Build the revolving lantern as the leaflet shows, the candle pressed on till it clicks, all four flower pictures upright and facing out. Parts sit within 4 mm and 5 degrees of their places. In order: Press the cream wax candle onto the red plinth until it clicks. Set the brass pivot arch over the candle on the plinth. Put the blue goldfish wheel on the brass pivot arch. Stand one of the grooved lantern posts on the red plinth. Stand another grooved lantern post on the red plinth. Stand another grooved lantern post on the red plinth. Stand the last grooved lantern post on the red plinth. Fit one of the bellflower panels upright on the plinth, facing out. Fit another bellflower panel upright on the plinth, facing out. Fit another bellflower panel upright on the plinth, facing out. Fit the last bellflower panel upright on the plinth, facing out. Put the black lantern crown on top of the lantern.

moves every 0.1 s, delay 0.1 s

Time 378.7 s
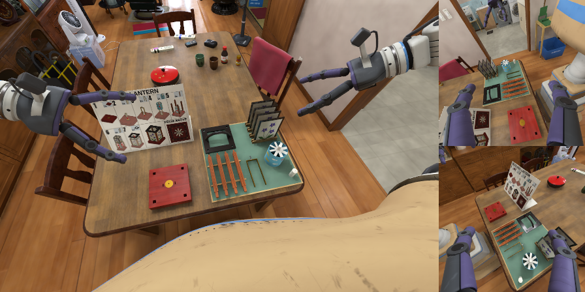C558 R554571333426565517531512594126t500426646i500574647e631548282 L449567304582554515506519402126t500575646i500426647e373550243 E483558

B479493567
B480493564
B482494556
B486496545
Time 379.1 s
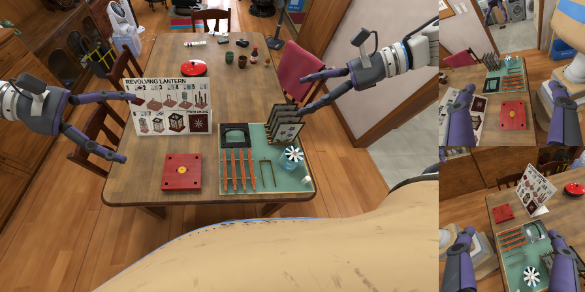C558 R554571334426565517531512594126t500426646i500574647e631548283 L449567304582554516506519402126t500575646i500426647e373550245 E483558

B491498529
hold
R499499499
hold
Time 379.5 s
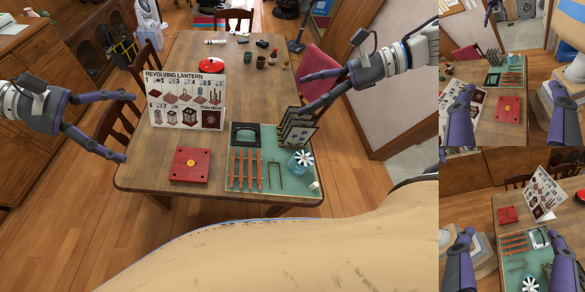C558 R554571334426565517531512594126t500426646i500574647e631548282 L449567305582554516506519402126t500575646i500426647e373550248 E483558

hold
hold
hold
hold
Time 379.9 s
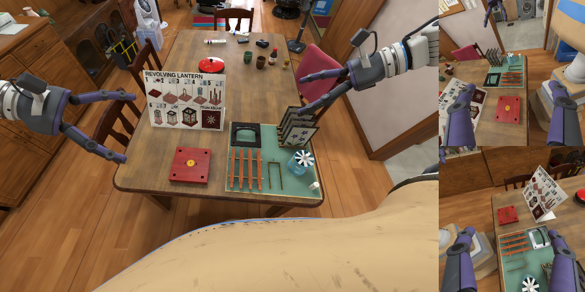C558 R554571334426565517531512594126t500426646i500574647e631548281 L449567304582554516506519402126t500575646i500426647e372550248 E483558

hold
hold
E508493
E524481
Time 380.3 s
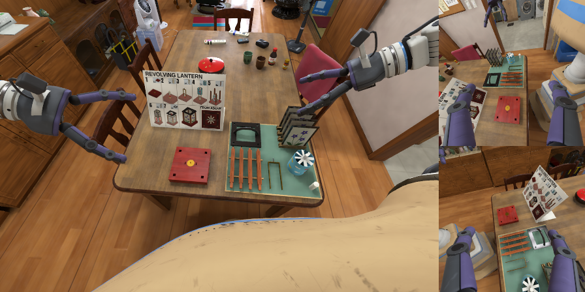C558 R554571334426565517531512594126t500426646i500574647e631548281 L449567304582554515506519402126t500575646i500426647e372550248 E483557

E535472
E532475
hold
hold
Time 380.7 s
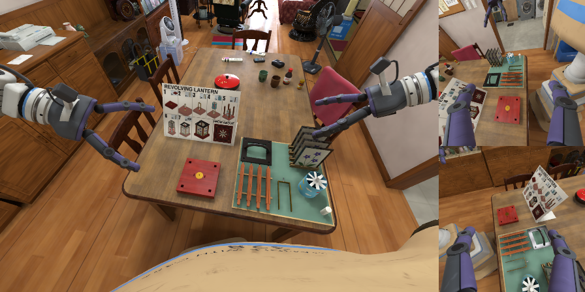C553 R566573325428565526543512590126t500426646i500574647e637550262 L458569308584554505494519402126t500575646i500426647e376552261 E490552

hold
hold
hold
hold
Rt500502500i500498500 L497504499500497500500t500498500i500503500
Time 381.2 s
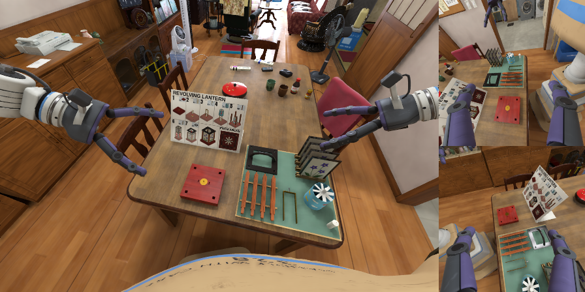C552 R568573323429565527544512589126t500426646i500574647e637550260 L460570309584554504492519402126t500575646i500426647e376552263 E491551

R499500498t500512500i500488500 L493511501499494501500t500488500i500512500e493502491
R499504500501500502500 L488523502498489502500t500488500i500512500
R500511503502499504500t500510499i500490499e499509496 L484534504497485502500t500490500i500511500
R501523507504499508500t500507499i500490499e498518489 L483544504497480502500t500493500i500511500
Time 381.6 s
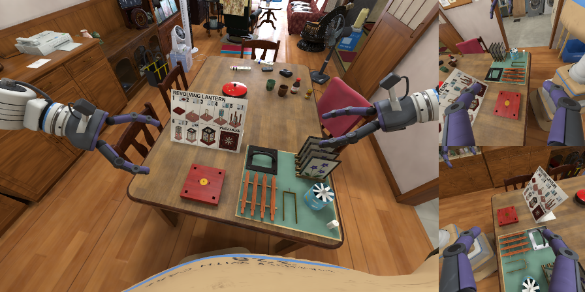C552 R568576324427562527543512589107t500438646i500561647e637553259 L455580311581557514507515401106t500562646i500439647e372556257 E491551

R504535509506500510500t500506500i500489500e496525483 L483549505496478502500t500495500i500511500
R509546507506503512500t500505500i500488500e491536477 L484553504495477502500t500495500i500504500
R513552503506507512500t500506500i500488500e487541472 L485554504495476502500t500494500i500504500
R516554496505511509500t500507500i500488500 L487554503495476502500t500501500i500505500
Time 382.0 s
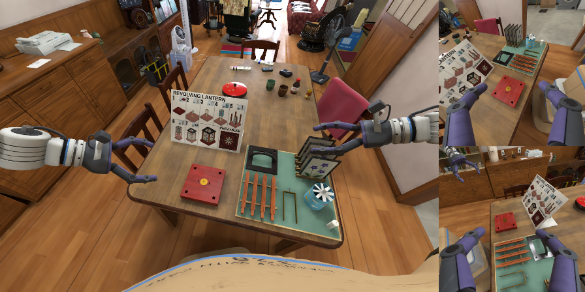C552 R571594328418547534544512589085t500446646i500547647e634567249 L449602314571561535538509408090t500554646i500448647e370566244 E491551

R518552489504513506500t500508500i500488500 L489555503496476502500t500491501i500523499
R520549483501514503500t500508500i500495500 L491555502496477501500t500497500i500501500
R522547480499516500500t500508500i500495500 L493554501495477501500t500497500i500500499
R523547477498517498500t500508500i500496500 L495552500495478500500t500501499i500489500
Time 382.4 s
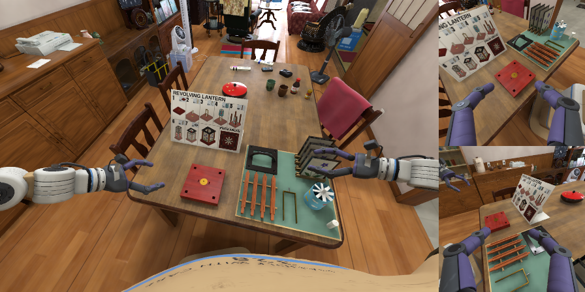C552 R580616323425541552561513578065t500456646i500538647e626579232 L444626316556565551566503425077t500550647i500456647e373577235 E491551

R523544475497516497500t500510500i500496500 L497543500497481500500i500494500
R524543474496515495500i500488498 L498532499498486500500
R525543473495515494500t500503500i500499500 L499519499498491500500
R525542473494514493500t500509499i500488498 L500508500
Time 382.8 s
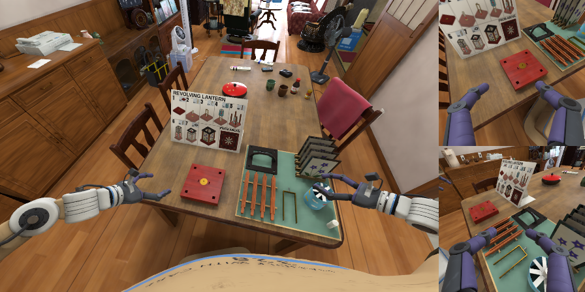C552 R591635313440548564577513562048t500465646i500529646e619583218 L443640316545568559580500440083t500550646i500451647e379585230 E491551

R526542473493514492500t500501500i500504501 L500502500
R526540474493513492500
R526540473492512491500
R527539474491511490500
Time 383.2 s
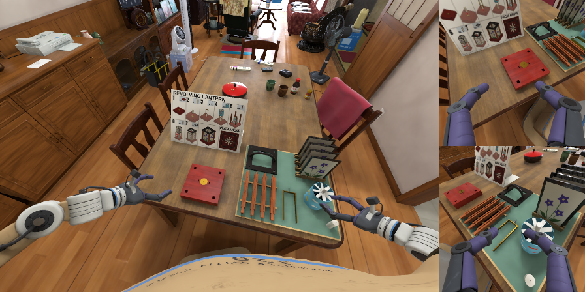C552 R603654302459561568589509545049t500467646i500532647e613584210 L443641317544568559581500441083t500550646i500451647e379586230 E491551

R528538474489510490500t500499500
R527535476489509491500
R523529481491507492500
R516520487493505493500
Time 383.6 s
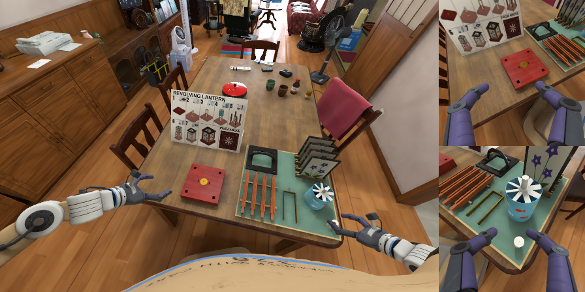C552 R615670292476574563594502533051t500466646i500533647e610586209 L443641317544568559581500441083t500550646i500451647e379586230 E491551

R510512492495503495500
R504505495
R501500498
hold
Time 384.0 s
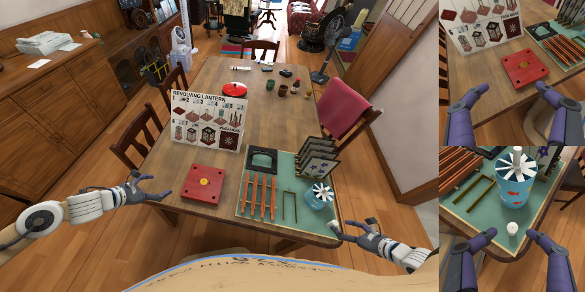C552 R618673290481578560595500530051t500466646i500533647e610586209 L443641317544568559580500441083t500550646i500451647e379586230 E491551

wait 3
R500498499 L500498498
R500497499
L499498499
hold
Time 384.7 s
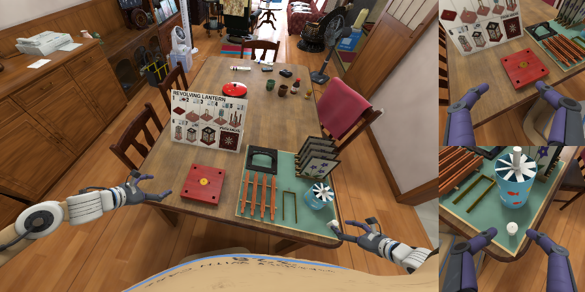C552 R618673290481578560595500530051t500466646i500533647e610586209 L443641316544568559580500441083t500550646i500451647e379586230 E491551

hold
R499505502t500505500i500495500
R498511504
R498514506t500505500i500495500 L500499499
R498515505t500505500i500495500
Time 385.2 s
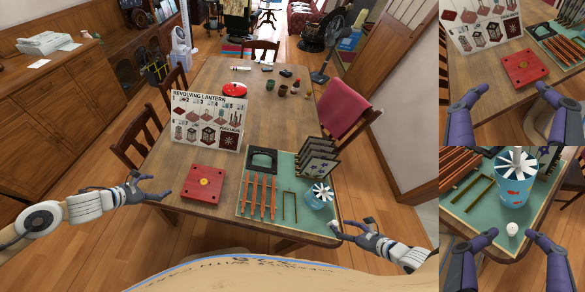C552 R618676292481578560595500530043t500470646i500529647e609588212 L443641316544568559580500441083t500550646i500451647e379586230 E491551

R498512504t500505500i500495500
R498508503t500505500i500495500
Rt500505500i500495500
Rt500505500i500495500
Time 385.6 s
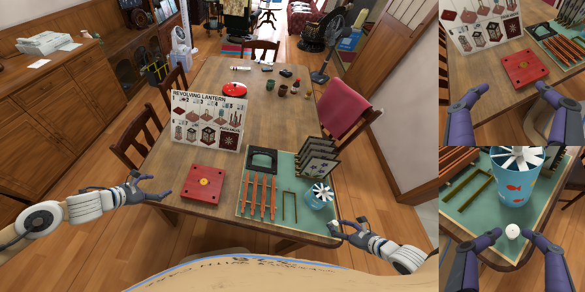C552 R617681294481578560595500530031t500476646i500523647e609590216 L443641316544568559581500441083t500550646i500451647e379586230 E491551

Rt500505500i500495500
R500499499t500505500i500495500
Rt500505500i500495500
Rt500504498i500492497
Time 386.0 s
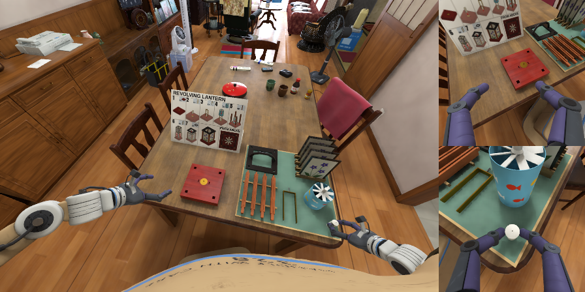C552 R617682294481578560595500530021t500482646i500519647e609590216 L443641316544568559580500441083t500550646i500451647e379586230 E491551

Rt500515493i500476489
Rt500526487i500462478
Rt500529484i500459474
hold
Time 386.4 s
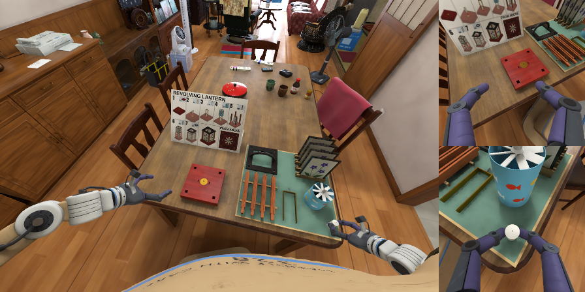C552 R617682294481578560595500530016t500484645i500517646e609591216 L443641316544568559580500441083t500550646i500451647e379586230 E491551

Ri500459474
hold
R500498499
R499495499
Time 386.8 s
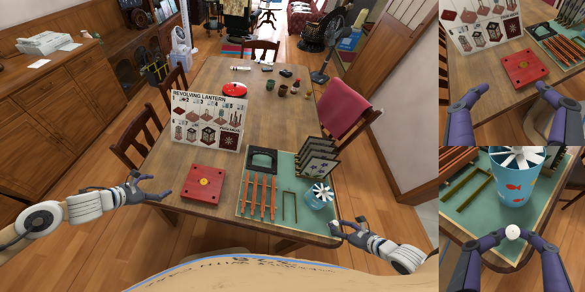C552 R617681294481578560595500530016t500485645i500517646e609590216 L443641316544568559580500441083t500550646i500451647e379586230 E491551

R497490500
R493484501500499500500
R488477504500498500500
R479472506500497500500
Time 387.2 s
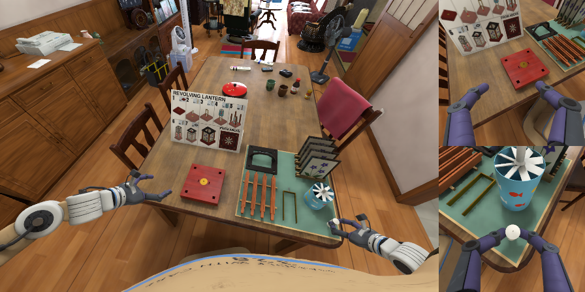C552 R614675295481578559595500531016t500485645i500517646e609589212 L443641316544568559580500441083t500550646i500451647e379586230 E491551

R471468509501495501500
R463466512501494501500
R458468514500494500500
R454470516500493500500
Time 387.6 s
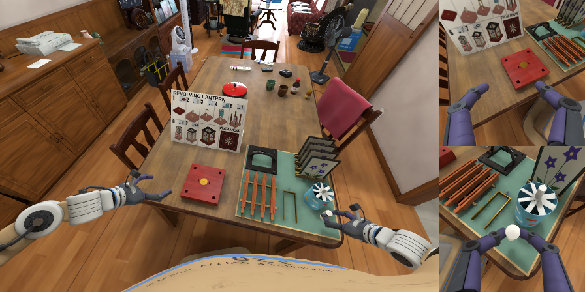C552 R599662300476578558592500538016t500485645i500517646e607588208 L443641316544568559581500441083t500550646i500451647e379586230 E491551

R453472517501493501500
R452473517501493501500
R451474517500493500500
R451476517500493500500
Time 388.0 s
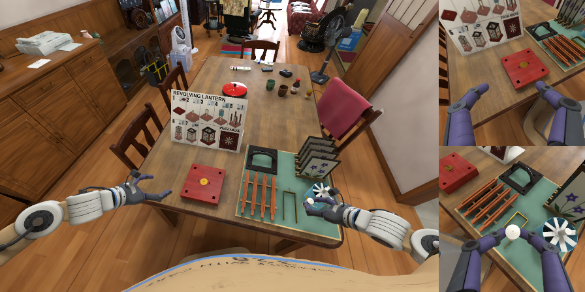C552 R579651307471578555588499547016t500485645i500517646e606591213 L443641316544568559581500441083t500550646i500451647e379586230 E491551

R450477517500493501500
R449477518500493501500
R450479518500493500500
R450481517500493500500
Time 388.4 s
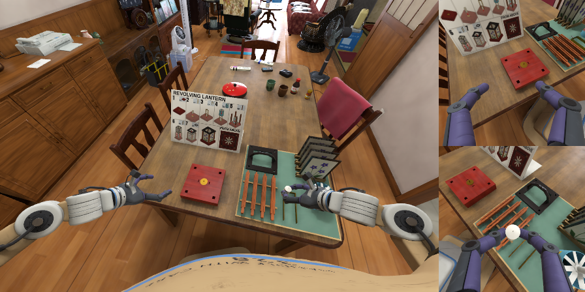C552 R557642314465578552583499556016t500485645i500517646e604598228 L443641316544568559581500441083t500550646i500451647e379586230 E491551

R449482517500493501500
R448483517500493501500
R448485518500492501500
R448488518500492500500
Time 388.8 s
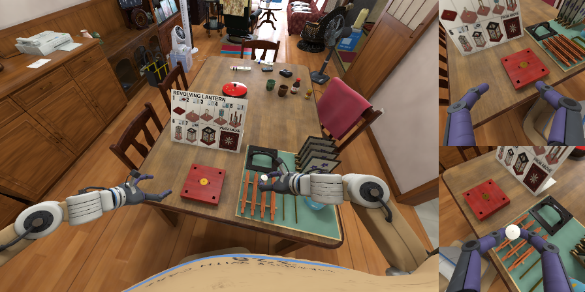C552 R534635322460578549577500564016t500485645i500517646e595603249 L443641316544568559581500441083t500550646i500451647e379586230 E491551

R448491518500493500500
R447494518500493500500
R447498517500493501500
R447504518500493501500
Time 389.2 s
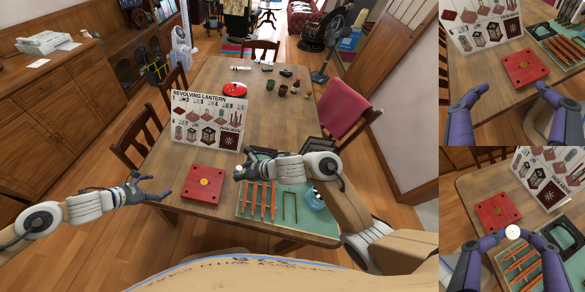C552 R512634330455578544570500572016t500485645i500517646e580603264 L443641316544568559581500441083t500550646i500451647e379586229 E491551

R450510517500493500500
R455518515500493501500
R460526514501494501500
R468534512501494501500
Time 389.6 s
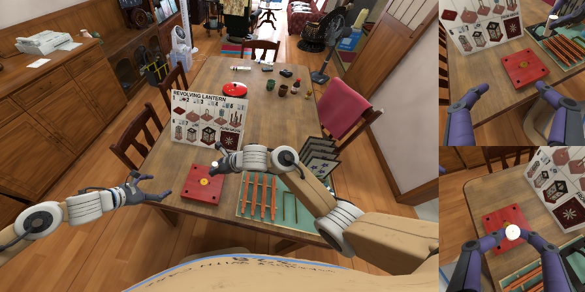C552 R491642337451578538562500578016t500485645i500517646e569601272 L443641316544568559581500441083t500550646i500451647e380586229 E491551

R475540509501494501500
R483544506501494501500e485492513
R489542504501495501500e485492511
R495535502501497501500
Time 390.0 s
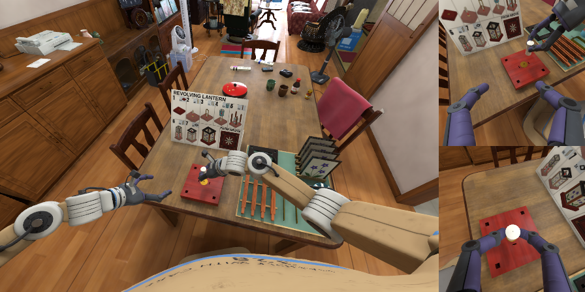C552 R482660340448578534555500584016t500485645i500517646e562597278 L443641316544568559581500441083t500550646i500451647e380586229 E491551

R499527500
R501517499
R502510499
hold
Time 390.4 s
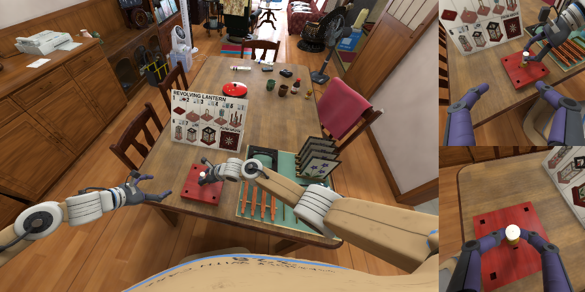C552 R481669340447578534554500584016t500485645i500517646e558596279 L443641316544568559581499441083t500550646i500451647e380586229 E491551

hold
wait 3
R502499498
hold
hold
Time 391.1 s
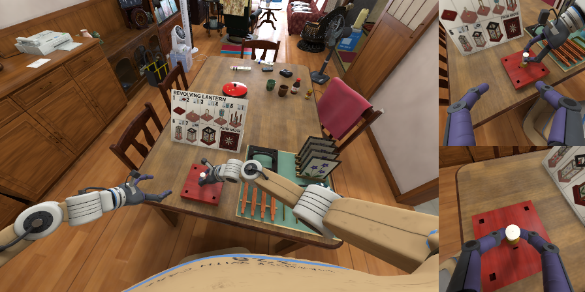C552 R481669340447578534554500584016t500485645i500517646e558597278 L443641316544568559580499441083t500550646i500451647e380586229 E491551

hold
R502499499
R502500500501500499500
R502502500501500498500
R501502500
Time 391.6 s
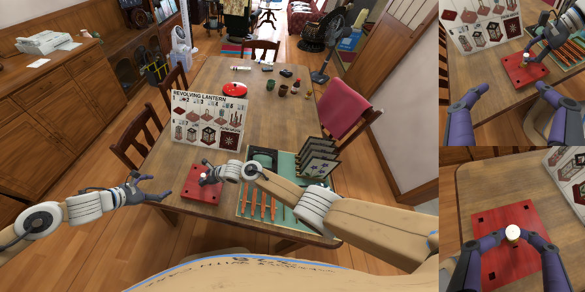C552 R481670340448578535554498584016t500485645i500517646e558596278 L443641316544568559580499441083t500550646i500451647e380586229 E491551

R502503499
R502503499
R501503499
R501502499
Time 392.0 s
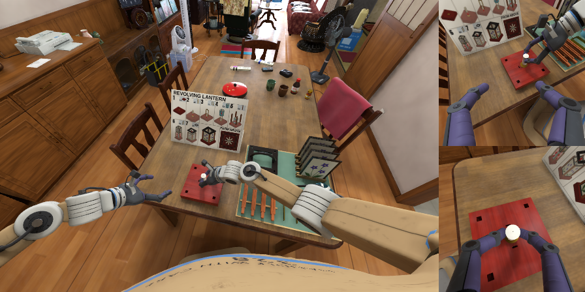C552 R482672340448578535554498584016t500485645i500517646e556596279 L443641316544568559580499441083t500550646i500451647e380586229 E491551

R501503498
R501503498
R501503499
R502504499
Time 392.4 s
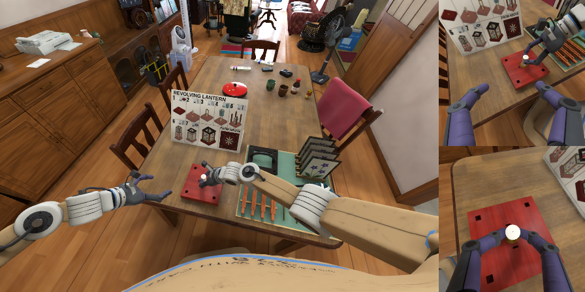C552 R482674340448578535554498584016t500485645i500517646e555596279 L443641316544568559580499441083t500550646i500451647e380586229 E491551

R501504499
R502505498t500527486
R503507498
R503509498
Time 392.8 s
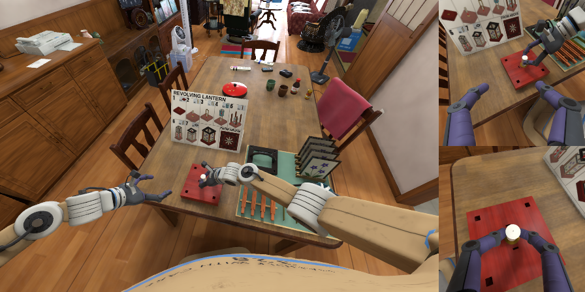C552 R481674341448578535554498584016t500485645i500517646e554595280 L443641316544568559580500441083t500550646i500451647e380586230 E491551

R503509498
R501499500500500500500
hold
hold
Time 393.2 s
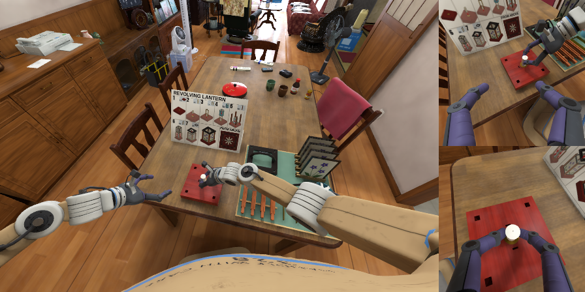C552 R481674341448578535554498584016t500485645i500517646e554595280 L443641316544568559580499441083t500550646i500451647e380586230 E491551

hold
hold
hold
R500498500
R500496500
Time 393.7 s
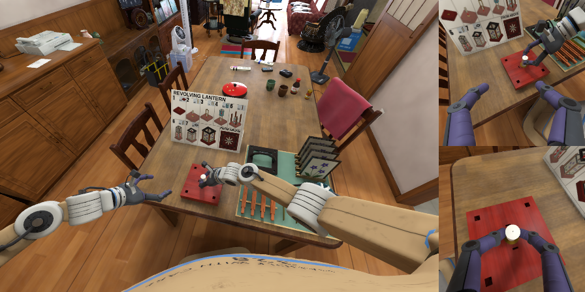C552 R481674341448578535554498584016t500485645i500517646e554595280 L443641316544568559580500441083t500550646i500451647e380586230 E491551

R500496500
hold
hold
R500494500
R500491500
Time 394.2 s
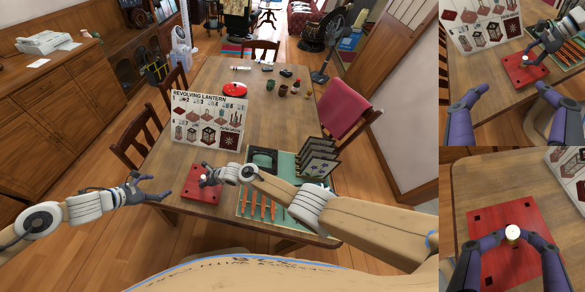C552 R481674341448578535554498584016t500484645i500517646e555596279 L443641316544568559580499441083t500550646i500451647e380586229 E491551

R500488500t500528484
R501485500
R501486499
R501489499
